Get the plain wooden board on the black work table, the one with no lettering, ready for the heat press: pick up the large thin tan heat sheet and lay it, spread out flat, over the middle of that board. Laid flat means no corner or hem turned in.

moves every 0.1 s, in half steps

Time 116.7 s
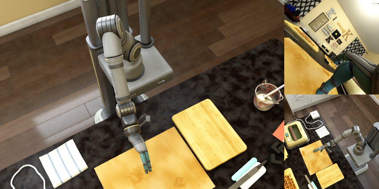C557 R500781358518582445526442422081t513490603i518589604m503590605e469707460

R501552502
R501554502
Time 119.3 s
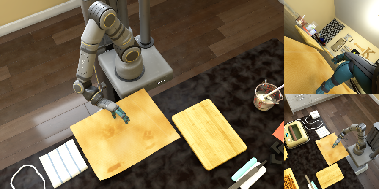C557 R474792412544582464564443449081t513491603i518588605m503588605e461704475

R467460533494508483500t500511501i500488500m500488500
R443466560491512479500t500508501i500489500m500488500
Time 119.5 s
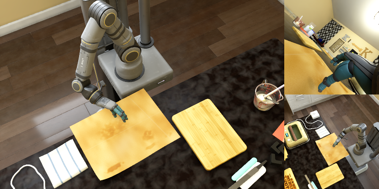C557 R472788413547580462561440448065t513501605i518578605m503578605e462703476

R426482581492512477500t500504499i500489500m500488500e462508527
R420500590491512475500t500502498i500489500m500489500e441518526
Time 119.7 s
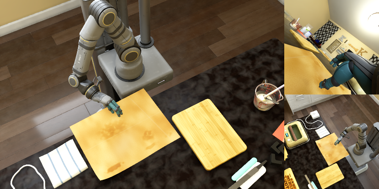C557 R469787417549577460557437448055t513505606i518573605m504573605e461703478

R423520587491512475500t500506499i500496500m500495500
R433542576490512473500t500509500i500496500m500496500
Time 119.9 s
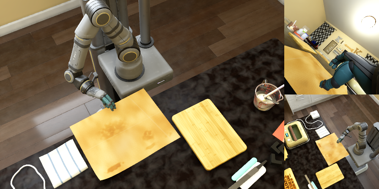C557 R461787425553572455550431448046t513507605i518566605m504566605e456705480

R451564553489512476500t500509499i500493499m500496499
R471578526490510478500t499500500i500498500m500498500
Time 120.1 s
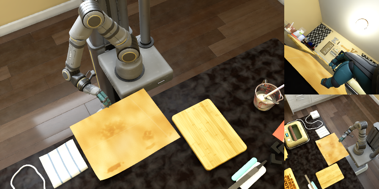C557 R457790430557567451543426448038t513513605i518564605m504564605e448709481

R497572492493508481500t500502500
R516554466495508484500
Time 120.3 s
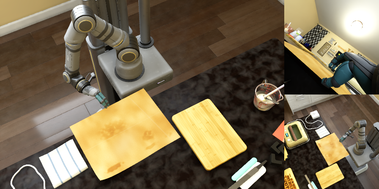C557 R455796431559562448538422450038t513512605i518563605m504563605e440715480

R530532447497506488500
R536516441496506491500
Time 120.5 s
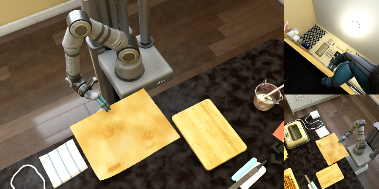C557 R457799428560559447534420450037t513514605i518563605m504564605e436718478

R529506453498504494500
hold
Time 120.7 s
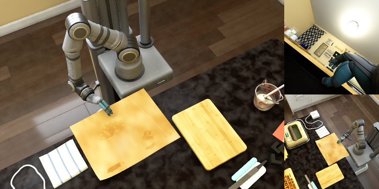C557 R460800424561557445531419450036t513514605i518563605m504564605e435720476

hold
hold
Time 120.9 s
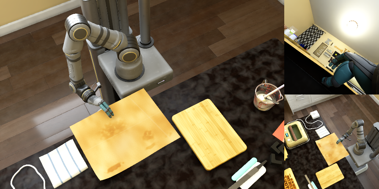C557 R461800422561557445531419450036t513514605i518563605m504564605e435720476

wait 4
R501500497
hold
hold
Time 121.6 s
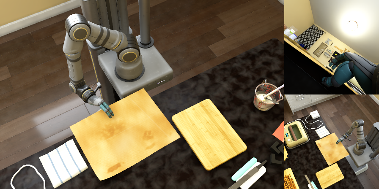C557 R461800422561557445531419450036t513514605i518563605m504564605e435720476

R501498497t500505500i500494500m500495500
R501494497
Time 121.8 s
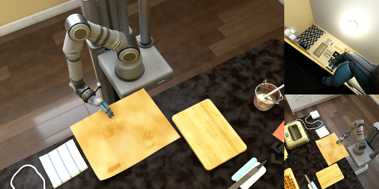C557 R461800422561557445531419450032t513516605i518561606m504561605e435720476

R502490499t500505500i500494500m500495500
R502486499t500505500i500494500m500495500
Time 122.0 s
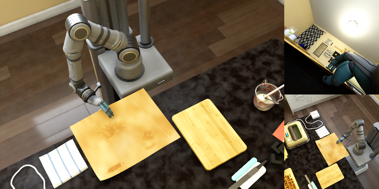C557 R461799422561557445531419450027t513519605i518558606m504559605e435719476

R502482499t500505500i500494500m500495500
R502478499t499505500i500494500m500495500
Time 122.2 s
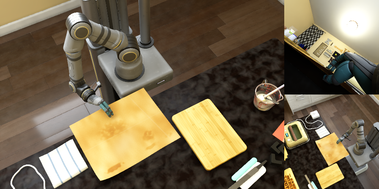C557 R461798422561557445531419450021t513521605i518554606m504556605e436719476

R502474499t499505500i500494500m500495500
R502470499t500505500i500494500m500495500
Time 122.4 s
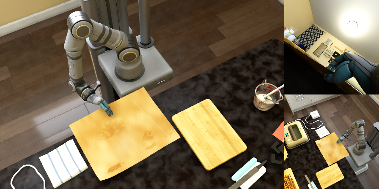C557 R461796422561557445531419450014t512525605i518550606m504552605e438717476

R501464497t500505500i500494500m500495500
R501458497t500505500i500493500m500495500
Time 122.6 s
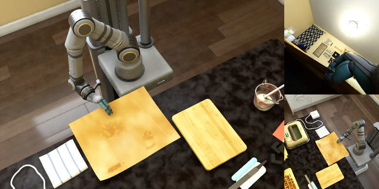C557 R461793422561557445531419450008t513528605i518547606m504549606e440715477

R505444492t500506500i500493499m500495500e547462517
R509430487t500506500i500493499m500494500
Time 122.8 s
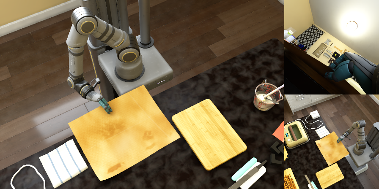C557 R461790422561557445531419450001t513531605i518543606m504547606e443713478

R513416480t500506499i500494498m500494499
R516406473t500506500m500494500
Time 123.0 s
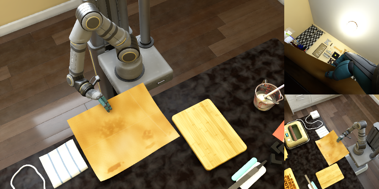C557 R462783420561557445531419450000t513531605i518541605m504543605e448709479

R522394464t500507500m500494500
R529384456t500505498m500499499
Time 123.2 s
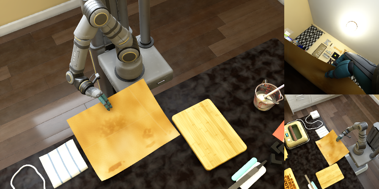C557 R463775418561558445531419450000t512531606i518540605m503541607e455705480

R535378444t501510497i499495498m500497498
R542378435t501512497m500496498
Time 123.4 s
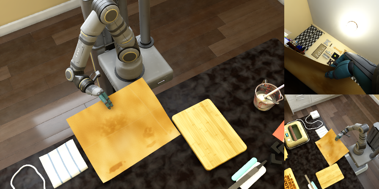C557 R465766414561558445531420450000t512531606i518539605m503542606e464702481

R548380427
R553384419
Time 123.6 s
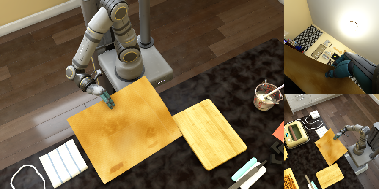C557 R469758408561558446531420449000t511532606i518540605m503541606e473701482

R557390411
R556400409
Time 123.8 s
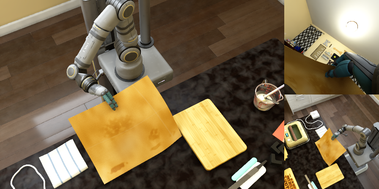C557 R473749402561558446531420450000t511532606i518540605m503541606e479700483

R543426430
R527456457
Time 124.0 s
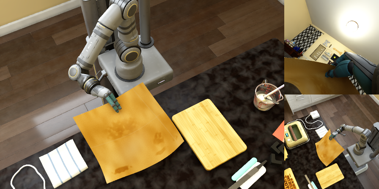C557 R476744397561558446531419450000t511532606i518540605m503541606e482700484

hold
hold
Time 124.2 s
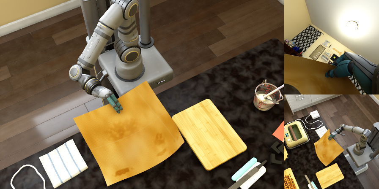C557 R477742395561557445531419450000t511532606i518540605m503541606e482700484

hold
hold
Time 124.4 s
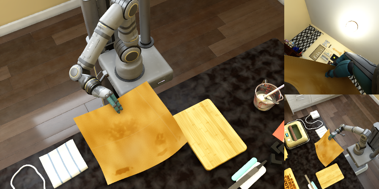C557 R477742395561557445531419450000t511532606i518540605m503541606e483700484

hold
hold
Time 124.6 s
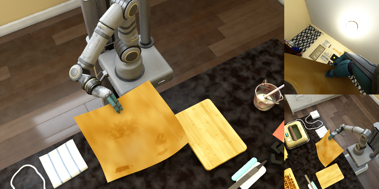C557 R477742395561557445531419450000t511532606i518540605m503541606e483700484

hold
R499502498
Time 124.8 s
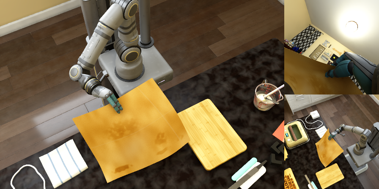C557 R477742395561557445531419450000t511532606i518540605m503541606e483700484

hold
hold
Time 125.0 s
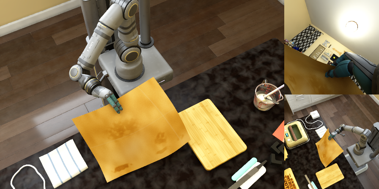C557 R477742395561557445531419450000t511532606i518540605m503541606e482700484

R499500498
hold
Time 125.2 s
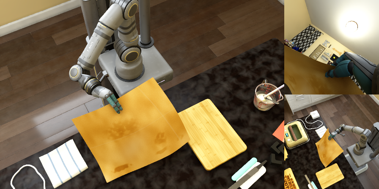C557 R477742395561557445531419450000t511532606i518540605m503541606e482700484

hold
hold
